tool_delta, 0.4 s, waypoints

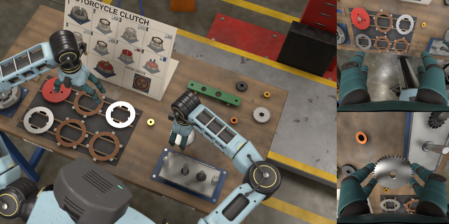R 65 1374 595, 0 100 2, -38 1 -92, 73, tips 19 -44 131, 19 45 131, -19 44 131, -19 -44 131. L -253 1158 646, 0 100 0, 96 0 -28, 112, tips 19 66 131, 19 -66 131, -19 -66 131, -19 66 131. Base. Camera 1466, 1 90 44, 100 -1 0

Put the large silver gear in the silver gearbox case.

R550596480499501500485t499522498i501462493m500465494r500536493 L500500500500500500500 B500500500
